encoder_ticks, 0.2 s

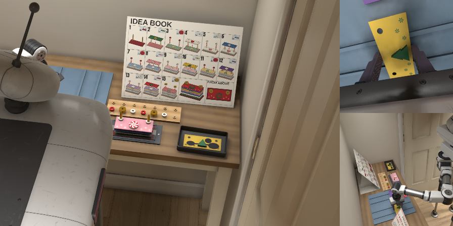R joints -66 89 87 102 90 93 54, 728 130 26, 0 0 -100, -100 1 0, 57. Torso joints 554. Base. Camera -738 -356 1434, 72 1 -69, 8 -99 7
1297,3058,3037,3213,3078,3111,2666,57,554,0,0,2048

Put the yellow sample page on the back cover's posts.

1297,3060,3035,3213,3076,3113,2666,48,554,0,0,2048
